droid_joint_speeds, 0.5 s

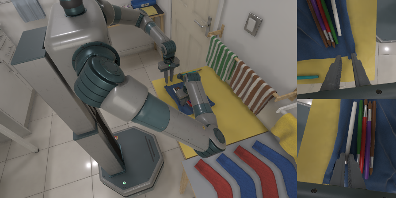R joints 45 24 -80 105 52 -79 -21, 463 -9 790, -2 21 -98, 99 12 1, 8. L joints 56 41 -90 121 56 -85 -5, 435 171 838, 0 0 -100, -100 -7 0, 24. Torso joints 827. Base. Camera 132 -585 1641, 12 63 -77, 95 -30 -9

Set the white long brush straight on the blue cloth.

[0.00, 0.00, 0.00, 0.01, 0.00, -0.01, 0.00, 0.95, 0.04, -0.22, 0.01, -0.11, 0.04, -0.07, 0.15, 0.83, -0.004, 0.000, 0.000, 0.000]
